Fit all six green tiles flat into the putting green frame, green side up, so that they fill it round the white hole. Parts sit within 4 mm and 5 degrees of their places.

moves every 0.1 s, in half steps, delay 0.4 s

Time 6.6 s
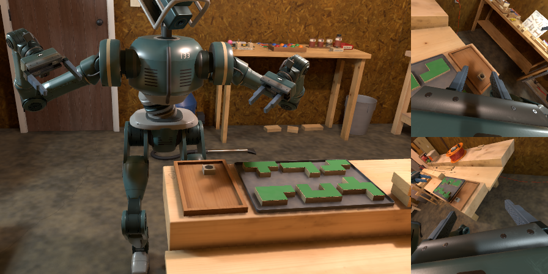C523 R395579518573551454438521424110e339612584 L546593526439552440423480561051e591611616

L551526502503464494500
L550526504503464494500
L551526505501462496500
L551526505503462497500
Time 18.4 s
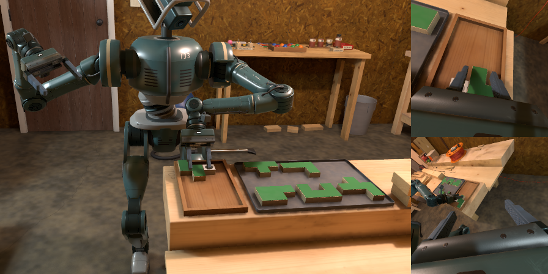C523 R395579518573551454438521424110e339612584 L500639510513571430402499481050e568590552

L612500489499464499500
L612500489499462499500e543490545
L610500490499462499500e537486542
L609498489497464497500
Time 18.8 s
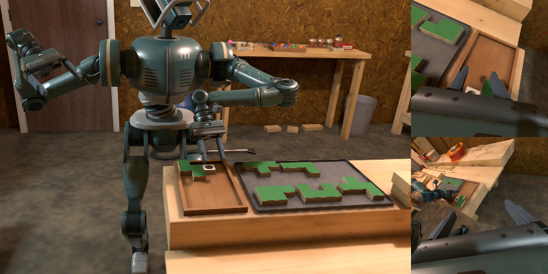C523 R395579518573551454438521424110e339612584 L516633508529570434408500460050e576587559

L609500489497464497500
L610500490499464499500
L609500491499464499500
L607498493499464499500
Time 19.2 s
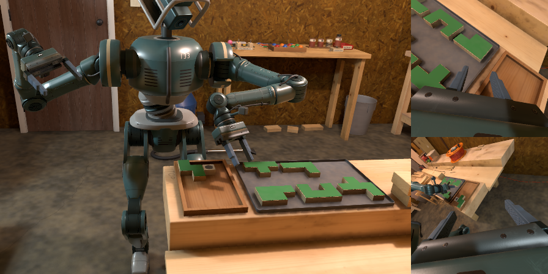C523 R395579518573551454438521424110e339612584 L540633506546569444423500436050e584585568

L607498493500464497500
L607500493500464497500e507494513
L607500490500464497500e506490508
L607498490497464497500
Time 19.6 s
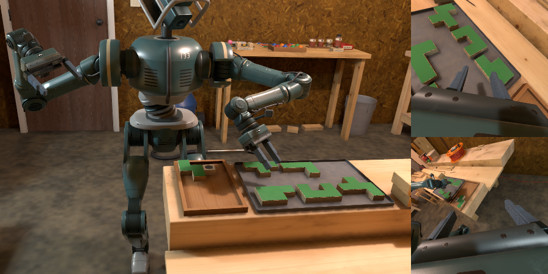C523 R395579518573551454438521424110e339612584 L566632503561568459445499416050e588585575

L606498492497464497500
L605500493500464497500
L600510494500464497500
L592520495500466497500
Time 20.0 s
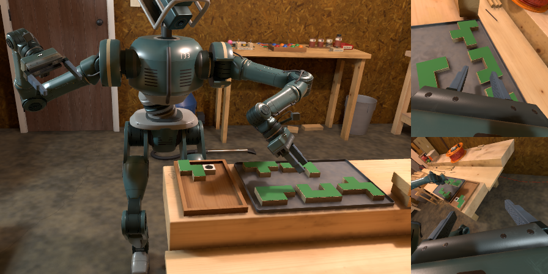C523 R395579518573551454438521424110e339612584 L586632501570567475466500406050e590584577

L575524495500468497500
L557524496499470499500
L533522498499478499500
L517520500499486499500
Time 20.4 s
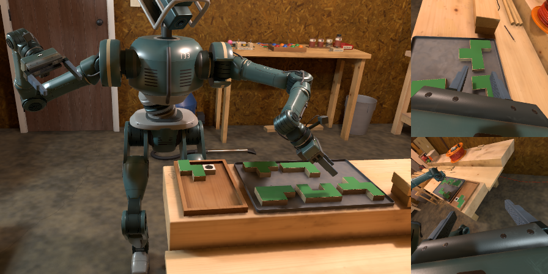C523 R395579518573551454438521424110e339612584 L608634500575565495493500400050e587586573

L506514500
hold
hold
hold
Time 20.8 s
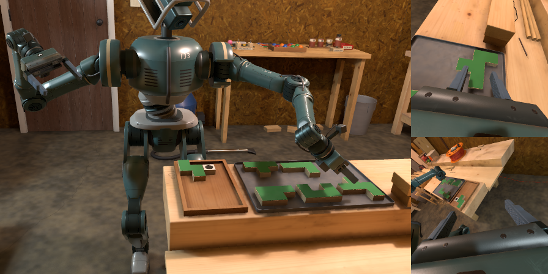C523 R395579518573551454438521424110e339612584 L620639499576565510514499401050e583588568

L501512501
L500526503501500499500
L500528503
L500522500
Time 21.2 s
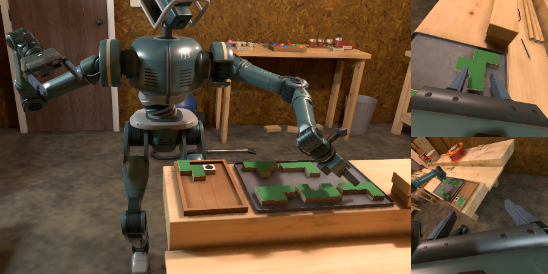C523 R395579518573551454438521424110e339612584 L620640499576565510514499401050e583589567

L500514500
L500508500
hold
hold
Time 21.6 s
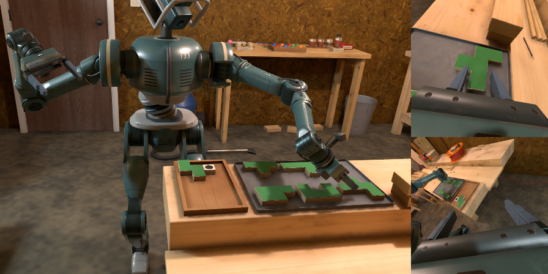C523 R395579518573551454438521424110e339612584 L620645500576564511514500401050e582591567

hold
L499500499500500500479
hold
L500500500
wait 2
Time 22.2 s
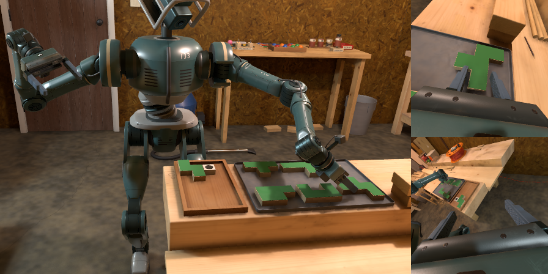C523 R395579518573551454438521424110e339612584 L620646499576564511514500401049e582591567

hold
hold
hold
L500488500
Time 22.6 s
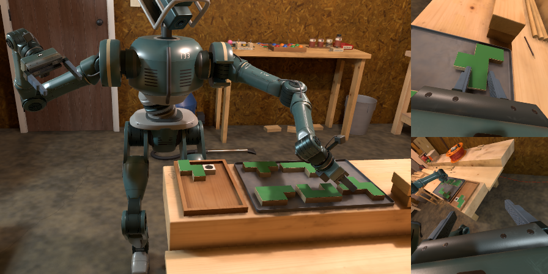C523 R395579518573551454438521424110e339612584 L620646499576564511514500401038e582591567

L500476500
L496460499500506500500
L491454497500514500500
L482454496500524500500
L472460495500534500500e527472535
L462468493500538500500
L455476492500538500500
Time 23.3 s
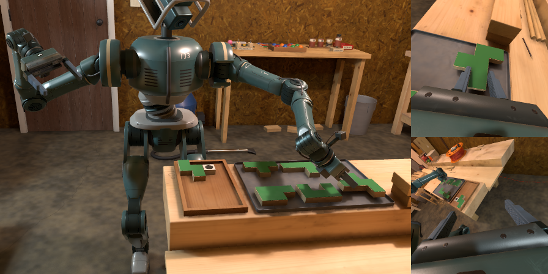C523 R395579518573551454438521424110e339612584 L619640499576564508511500401038e584588569

L452486492500538500500
L452494492500538500500
L452500492500538500500
L450500494500540500500
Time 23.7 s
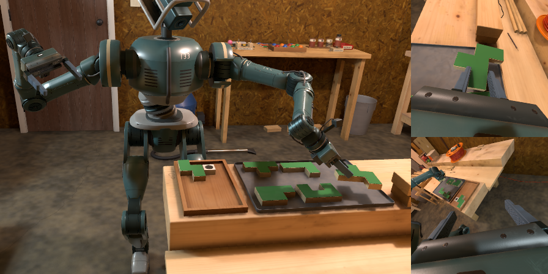C523 R395579518573551454438521424110e339612584 L612632498576564489486500401038e590584577

L450500494500540500500
L450500494500538500500
L449500495500538500500
L449500495500538500500
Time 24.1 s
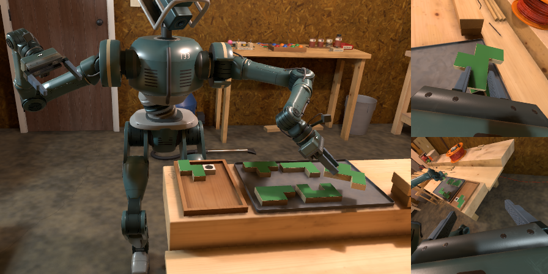C523 R395579518573551454438521424110e339612584 L602631497570564468458500409038e593583584

L449500495500538500500
L446500495500540500500
L448500496500540500500
L448500496500538500500
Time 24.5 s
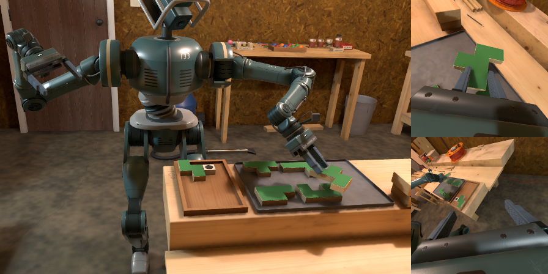C523 R395579518573551454438521424110e339612584 L590631495556564447432500427038e595583590

L446500495500538500500e504492515
L445500497500538500500e504490515
L446498498500538500500
L446500498500538500500
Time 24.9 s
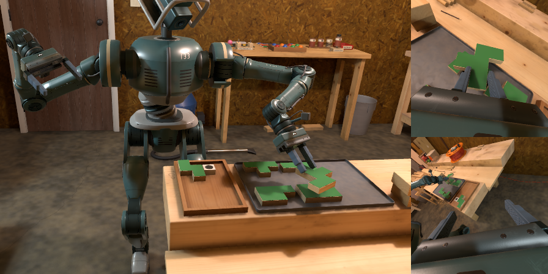C523 R395579518573551454438521424110e339612584 L580631495541564435415500447038e596583595

L446500498499540501500
L446500501499540501500
L446498501500538500500
L445498499500538500500
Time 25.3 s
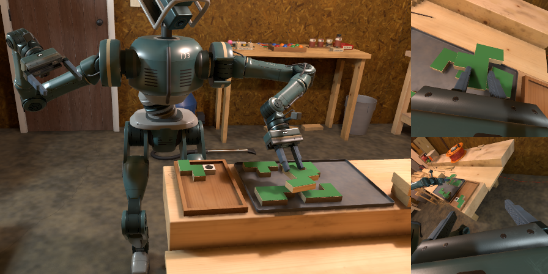C523 R395579518573551454438521424110e339612584 L566631494518564425403500476038e597581597

L445498499500538500500
L445500502500540500500
L446500504500540500500
L446500504500538500500e498490487
